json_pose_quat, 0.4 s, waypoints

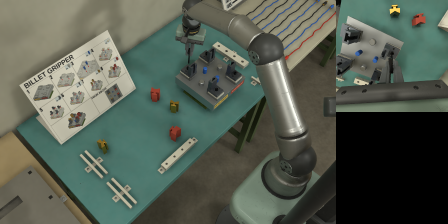R 627 -111 226, 0 1 -100, 87 50 0, 6. Base. Camera -17 663 1251, 40 -40 -82, -71 -71 0
{"arm": {"position": [0.627, -0.111, 0.226], "rotation": [0.002, -0.501, -0.865, -0.002], "gripper": 0.006}, "base": [0.000, 0.000, 0.000]}

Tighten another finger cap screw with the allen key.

{"arm": {"position": [0.628, -0.110, 0.207], "rotation": [0.000, -0.476, -0.879, -0.002], "gripper": 0.000}, "base": [0.000, 0.001, 0.000]}
